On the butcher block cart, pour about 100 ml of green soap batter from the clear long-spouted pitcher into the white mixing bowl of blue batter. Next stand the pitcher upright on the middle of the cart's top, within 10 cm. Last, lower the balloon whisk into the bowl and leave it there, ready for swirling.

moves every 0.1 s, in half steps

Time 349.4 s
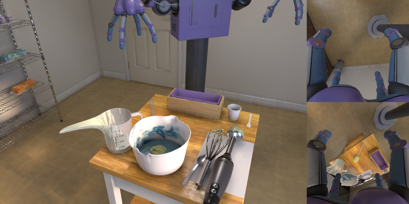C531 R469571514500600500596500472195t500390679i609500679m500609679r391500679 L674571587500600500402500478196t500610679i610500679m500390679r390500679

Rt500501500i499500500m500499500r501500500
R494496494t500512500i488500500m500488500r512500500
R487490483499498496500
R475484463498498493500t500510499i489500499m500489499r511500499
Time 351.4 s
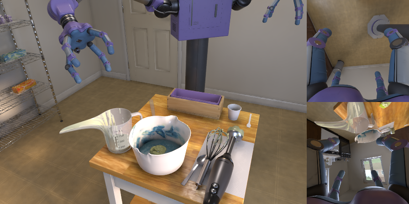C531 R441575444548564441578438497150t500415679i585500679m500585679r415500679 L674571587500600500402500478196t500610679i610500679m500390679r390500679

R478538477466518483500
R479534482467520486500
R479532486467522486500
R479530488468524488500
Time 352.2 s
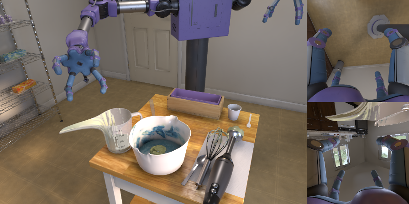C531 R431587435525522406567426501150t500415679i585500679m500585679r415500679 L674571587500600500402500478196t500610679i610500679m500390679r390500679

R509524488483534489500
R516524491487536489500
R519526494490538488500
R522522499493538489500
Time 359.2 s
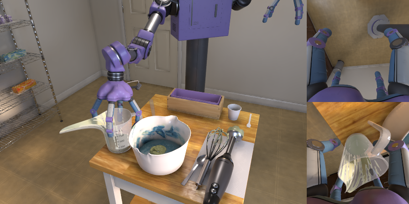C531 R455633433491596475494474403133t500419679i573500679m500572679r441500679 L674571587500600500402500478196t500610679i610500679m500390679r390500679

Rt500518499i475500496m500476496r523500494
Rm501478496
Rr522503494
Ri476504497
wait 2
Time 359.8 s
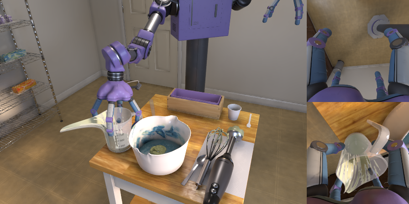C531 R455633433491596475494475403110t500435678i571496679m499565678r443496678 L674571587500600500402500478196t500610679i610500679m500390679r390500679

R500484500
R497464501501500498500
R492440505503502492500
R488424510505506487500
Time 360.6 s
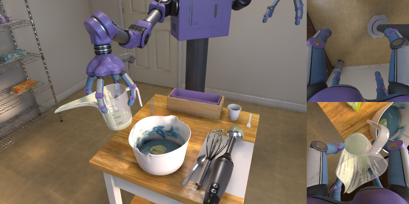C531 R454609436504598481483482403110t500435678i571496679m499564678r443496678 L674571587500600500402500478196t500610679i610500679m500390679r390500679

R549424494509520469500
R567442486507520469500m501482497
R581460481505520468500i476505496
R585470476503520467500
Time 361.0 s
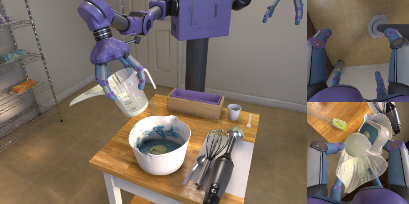C531 R468593433527595484464494407110t500435678i570496679m499564678r443496678 L674571587500600500402500478196t500610679i610500679m500390679r390500679

R591476471501520467500
R595478466501520468500
R596478463499520468500
R595476460497520467500
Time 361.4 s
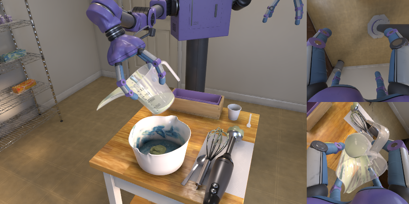C531 R486589427544588480452504412110t500435678i570496679m499564678r443496678 L674571587500600500402500478196t500610679i610500679m500390679r390500679

R589478460497520467500
R585482458495520466500r522505494
R579486458493518466500
R572494460493518466500
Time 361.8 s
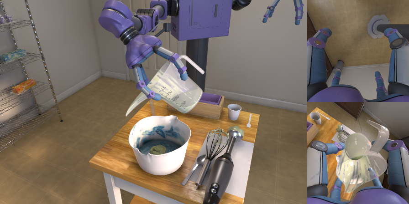C531 R506584419559575471442515420110t500435678i570496679m499564678r443496678 L674571587500600500402500478196t500610679i610500679m500390679r390500679

R560500464493516468500
R549504469494514470500
R534506476494510476500
R521506484495508485500
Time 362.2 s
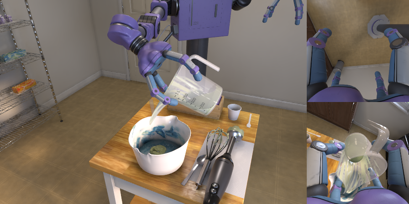C531 R520584411571558461438527426110t500435678i570496679m499564678r443496678 L674571587500600500402500478196t500610679i610500679m500390679r390500679

R509504493496504492500
hold
hold
hold
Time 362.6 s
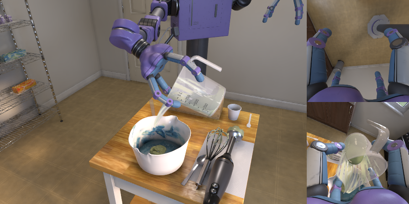C531 R521584409572555459437528427110t500435678i570496679m499564678r443496678 L674571587500600500402500478196t500610679i610500679m500390679r390500679

hold
hold
hold
hold
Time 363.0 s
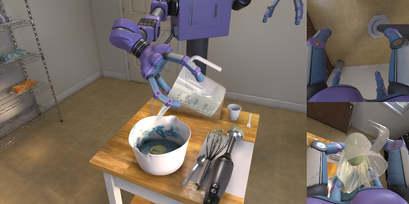C531 R521584409572555459437527427110t500435678i570496679m499564678r443496678 L674571587500600500402500478196t500610679i610500679m500390679r390500679

hold
hold
hold
hold
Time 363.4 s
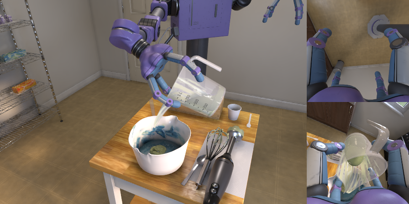C531 R521584409572555459437527427110t500435678i570496679m499564678r443496678 L674571587500600500402500478196t500610679i610500679m500390679r390500679

R493496502498500493500
R486492503497500486500
R482488504493500483500r521506494
R481486506494500481500
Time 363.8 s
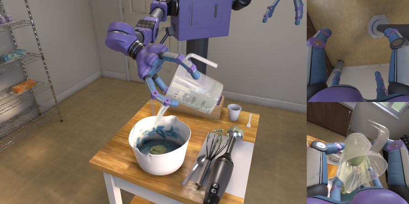C531 R518583410576549457439530426110t500435678i570496679m499564678r443496678 L674571587500600500402500478196t500610679i610500679m500390679r390500679

R483486507495500479500
R479484505493502478500
R476488506492504476500
R474488508492504476500
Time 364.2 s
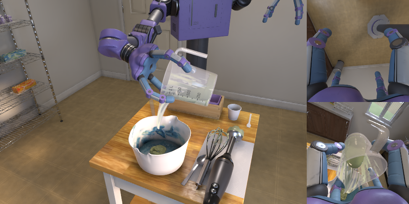C531 R515579411581536455443535426110t500435678i571496679m499564678r443497678 L674571587500600500402500478196t500610679i610500679m500390679r390500679

R472490507492504474500
R475490506491506473500
R474494508491508473500r522505495
R473496509491508473500
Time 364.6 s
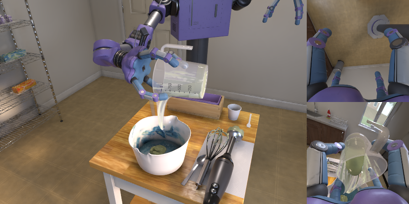C531 R510577412584518450447541426110t500435678i571496679m499565678r443497678 L674571587500600500402500478196t500610679i610500679m500390679r390500679

R471498511489508473500
R473500509489510473500
R473504509490510475500
R474504512490508475500i476506496
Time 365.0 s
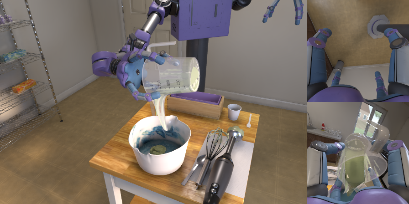C531 R504576414582498443450545426110t500435678i571496679m499564678r443497678 L674571587500600500402500478196t500610679i610500679m500390679r390500679

R476506513489506477500
R479508511489504479500
R480508510490504480500i476505496
R482510508490504481500
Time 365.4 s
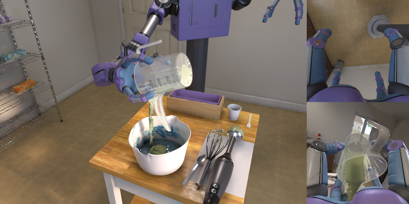C531 R498577416577479440455548425110t500435678i571497679m499565678r443496678 L674571587500600500402500478196t500610679i610500679m500390679r390500679

R485510507491502484500
R489508507494500487500
R494504504496500492500
hold
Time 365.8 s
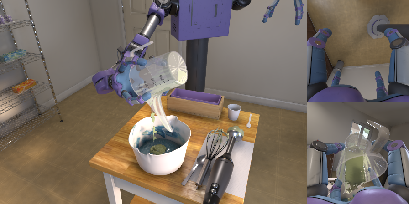C531 R495578418575469441458548423110t500435678i571497679m499565678r443497678 L674571587500600500402500478196t500610679i610500679m500390679r390500679

Rr522506494
hold
hold
Rr522506495
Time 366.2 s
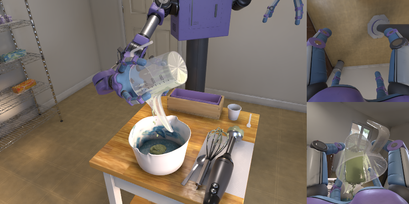C531 R495578418574469441458548423110t500435678i571497679m499565678r443497678 L674571587500600500402500478196t500610679i610500679m500390679r390500679

hold
hold
Rm502482497
hold
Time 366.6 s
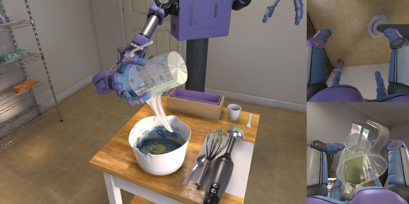C531 R495578418574469441458548423110t500435678i571497679m499565678r443497678 L674571587500600500402500478196t500610679i610500679m500390679r390500679

hold
hold
hold
hold
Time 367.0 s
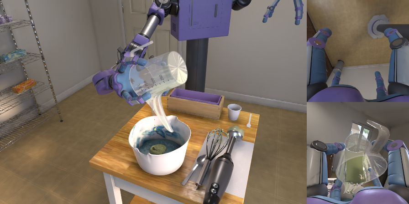C531 R495578418574469441458548423110t500435678i571497679m499565678r443497678 L674571587500600500402500478196t500610679i610500679m500390679r390500679

hold
hold
hold
hold
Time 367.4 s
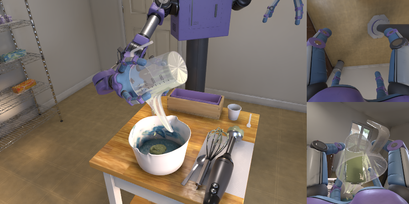C531 R495578418574469441458548423110t500435678i571497679m499565678r443497678 L674571587500600500402500478196t500610679i610500679m500390679r390500679

hold
hold
hold
hold
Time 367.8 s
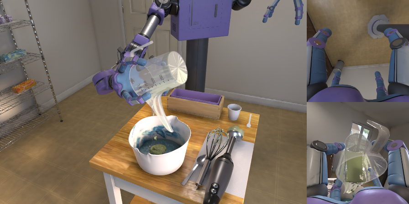C531 R495578418574469441458548423110t500435678i571497679m499565678r443497678 L674571587500600500402500478196t500610679i610500679m500390679r390500679

hold
hold
Ri476506496
hold
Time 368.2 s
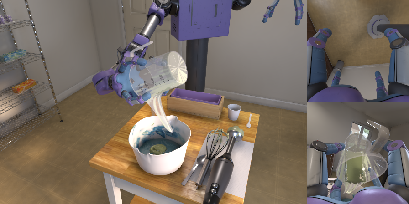C531 R495578418574469441458548423110t500435678i571497679m499565678r443497678 L674571587500600500402500478196t500610679i610500679m500390679r390500679

hold
hold
hold
hold
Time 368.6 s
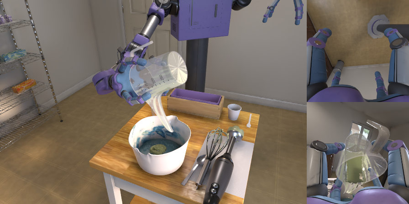C531 R495578418574469441458548423110t500435678i571497679m499565678r443497678 L674571587500600500402500478196t500610679i610500679m500390679r390500679

hold
hold
hold
hold
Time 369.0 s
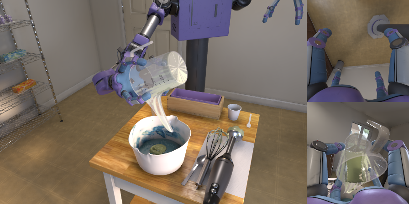C531 R495578418574469441458548423110t500435678i571497679m499565678r443497678 L674571587500600500402500478196t500610679i610500679m500390679r390500679

hold
hold
hold
hold
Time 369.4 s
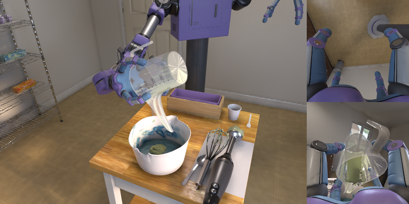C531 R495578418574469441458548423110t500435678i571497679m499565678r443497678 L674571587500600500402500478196t500610679i610500679m500390679r390500679

hold
hold
hold
hold
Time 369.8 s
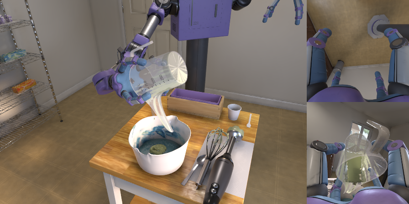C531 R495578418574469441458548423110t500435678i571497679m499565678r443497678 L674571587500600500402500478196t500610679i610500679m500390679r390500679

hold
hold
hold
hold
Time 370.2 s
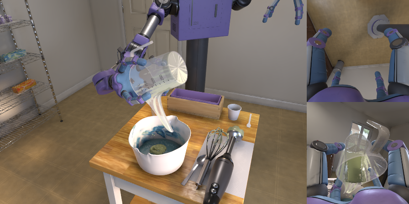C531 R495578418574469441458548423110t500435678i571497679m499565678r443497678 L674571587500600500402500478196t500610679i610500679m500390679r390500679

hold
Rr522507495
hold
Rm501482497
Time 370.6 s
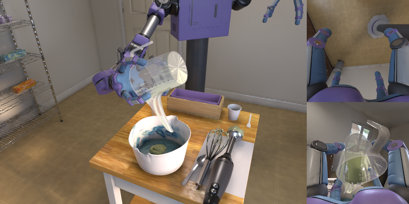C531 R495578418574469441458548423110t500435678i571497679m499565678r443497678 L674571587500600500402500478196t500610679i610500679m500390679r390500679

hold
Rr522506495
hold
hold
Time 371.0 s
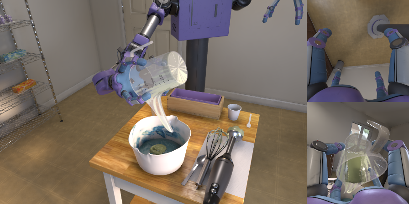C531 R495578418574469441458548423110t500435678i571497679m499565678r443497678 L674571587500600500402500478196t500610679i610500679m500390679r390500679

hold
hold
hold
hold
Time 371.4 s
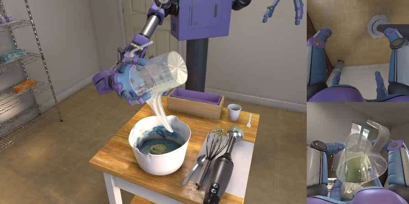C531 R495578418574469441458548423110t500435678i571497679m499565678r443497678 L674571587500600500402500478196t500610679i610500679m500390679r390500679

hold
hold
hold
hold
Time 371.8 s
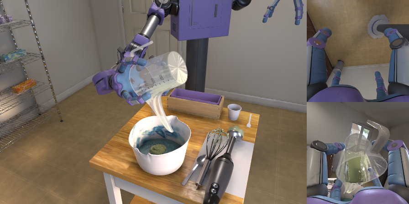C531 R495578418574469441458548423110t500435678i571497679m499565678r443497678 L674571587500600500402500478196t500610679i610500679m500390679r390500679

hold
hold
hold
hold
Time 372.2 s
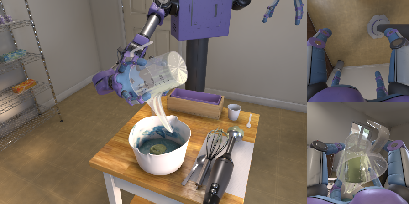C531 R495578418574469441458548423110t500435678i571497679m499565678r443497678 L674571587500600500402500478196t500610679i610500679m500390679r390500679

hold
hold
hold
hold
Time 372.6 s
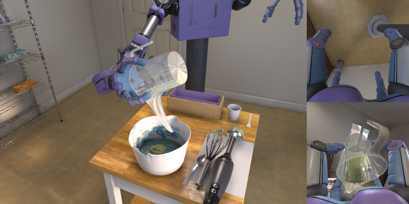C531 R495578418574469441458548423110t500435678i571497679m499565678r443497678 L674571587500600500402500478196t500610679i610500679m500390679r390500679

hold
Ri476507496
hold
hold
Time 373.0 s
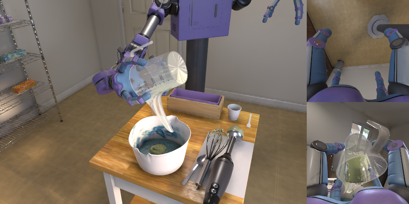C531 R495578418574469441458548423110t500435678i571497679m499565678r443497678 L674571587500600500402500478196t500610679i610500679m500390679r390500679

Ri476506496
hold
hold
hold
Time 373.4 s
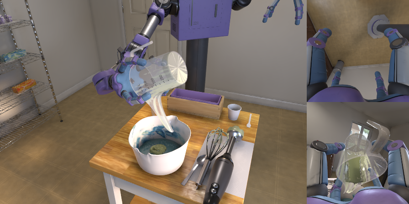C531 R495578418574469441458548423110t500435678i571497679m499565678r443497678 L674571587500600500402500478196t500610679i610500679m500390679r390500679

hold
hold
hold
hold
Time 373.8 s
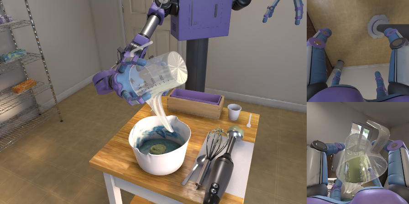C531 R495578418574469441458548423110t500435678i571497679m499565678r443497678 L674571587500600500402500478196t500610679i610500679m500390679r390500679

hold
hold
hold
hold
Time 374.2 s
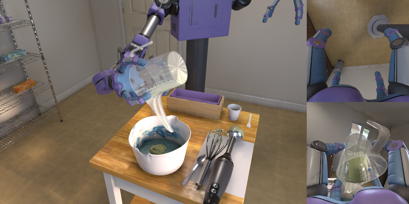C531 R495578418574469441458548423110t500435678i571497679m499565678r443497678 L674571587500600500402500478196t500610679i610500679m500390679r390500679

Rm502481497
hold
hold
hold
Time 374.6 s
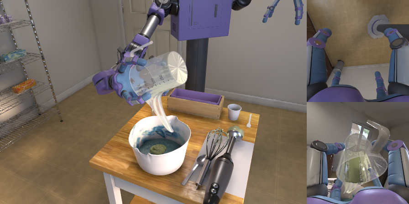C531 R495578418574469441458548423110t500435678i571497679m499565678r443497678 L674571587500600500402500478196t500610679i610500679m500390679r390500679

hold
hold
hold
hold
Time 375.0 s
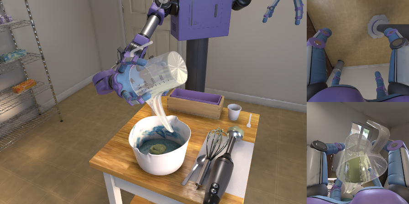C531 R495578418574469441458548423110t500435678i571497679m499565678r443497678 L674571587500600500402500478196t500610679i610500679m500390679r390500679

hold
hold
hold
hold
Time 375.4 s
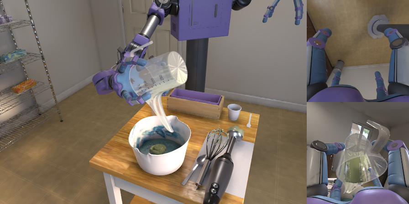C531 R495578418574469441458548423110t500435678i571497679m499565678r443497678 L674571587500600500402500478196t500610679i610500679m500390679r390500679

hold
hold
Ri476505496
hold
